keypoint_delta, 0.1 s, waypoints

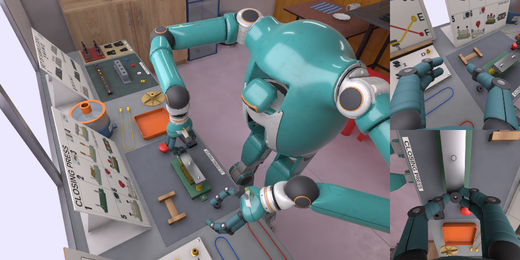R -58 710 607, 0 100 1, -87 0 -49, 15, tips 0 -17 145, 12 15 146, -12 15 146. L 44 647 325, -81 58 9, 10 -1 99, 44, tips 0 31 145, 12 -30 146, -12 -30 147. Base. Camera 809, -1 71 70, 100 1 0

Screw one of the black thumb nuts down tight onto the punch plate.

R500500499492500480512500519t500522489i500482492m500483493 L499499500503502505501502497t500500500i500500500m500500500 B500500500
